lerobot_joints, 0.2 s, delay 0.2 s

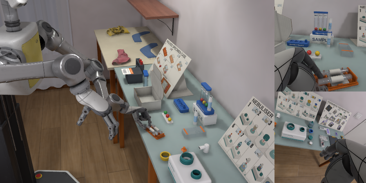R joints 63 111 -59 130 85 -65 58, 496 -480 383, -17 5 -98, 95 -26 -17, 104, tips 9 -10 133, 25 112 135, 6 113 135, -11 113 131. L joints 39 27 -77 89 -16 -70 144, 672 34 24, 48 -41 -77, -76 -63 -14, 8, tips 16 -33 134, 17 -67 135, 7 -49 68, -11 -46 60. Torso joints 793. Base. Camera 657 -1283 965, -3 88 -48, 100 3 0
{"right_j1.pos": 63.0, "right_j2.pos": 111.1, "right_j3.pos": -59.1, "right_j4.pos": 130.3, "right_j5.pos": 84.8, "right_j6.pos": -65.4, "right_j7.pos": 57.9, "right_grip.pos": 100, "right_thumb_x.pos": 8.7, "right_thumb_y.pos": -10.1, "right_thumb_z.pos": 133.0, "right_index_x.pos": 24.9, "right_index_y.pos": 112.4, "right_index_z.pos": 134.9, "right_middle_x.pos": 6.5, "right_middle_y.pos": 112.8, "right_middle_z.pos": 135.3, "right_ring_x.pos": -11.4, "right_ring_y.pos": 113.2, "right_ring_z.pos": 131.3, "left_j1.pos": 39.4, "left_j2.pos": 27.0, "left_j3.pos": -77.0, "left_j4.pos": 89.1, "left_j5.pos": -15.6, "left_j6.pos": -69.7, "left_j7.pos": 144.0, "left_grip.pos": 8, "left_thumb_x.pos": 15.8, "left_thumb_y.pos": -33.4, "left_thumb_z.pos": 133.9, "left_index_x.pos": 16.5, "left_index_y.pos": -67.1, "left_index_z.pos": 135.3, "left_middle_x.pos": 7.0, "left_middle_y.pos": -48.5, "left_middle_z.pos": 67.8, "left_ring_x.pos": -10.9, "left_ring_y.pos": -46.4, "left_ring_z.pos": 60.5, "t1.pos": 792.9, "forward.pos": 0.0, "left.pos": 0.0, "turn_left.pos": 0.0}

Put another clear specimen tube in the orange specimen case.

{"right_j1.pos": 63.0, "right_j2.pos": 111.1, "right_j3.pos": -59.1, "right_j4.pos": 130.3, "right_j5.pos": 84.8, "right_j6.pos": -65.4, "right_j7.pos": 57.9, "right_grip.pos": 100, "right_thumb_x.pos": 8.8, "right_thumb_y.pos": -9.9, "right_thumb_z.pos": 133.1, "right_index_x.pos": 24.9, "right_index_y.pos": 112.2, "right_index_z.pos": 134.9, "right_middle_x.pos": 6.5, "right_middle_y.pos": 112.7, "right_middle_z.pos": 135.4, "right_ring_x.pos": -11.4, "right_ring_y.pos": 113.1, "right_ring_z.pos": 131.4, "left_j1.pos": 38.9, "left_j2.pos": 28.3, "left_j3.pos": -76.6, "left_j4.pos": 91.4, "left_j5.pos": -15.5, "left_j6.pos": -70.4, "left_j7.pos": 143.5, "left_grip.pos": 15, "left_thumb_x.pos": 14.8, "left_thumb_y.pos": -28.4, "left_thumb_z.pos": 133.9, "left_index_x.pos": 15.4, "left_index_y.pos": -74.6, "left_index_z.pos": 135.4, "left_middle_x.pos": 7.0, "left_middle_y.pos": -47.3, "left_middle_z.pos": 74.6, "left_ring_x.pos": -10.8, "left_ring_y.pos": -43.2, "left_ring_z.pos": 68.3, "t1.pos": 792.9, "forward.pos": -0.2, "left.pos": -0.1, "turn_left.pos": 0.0}
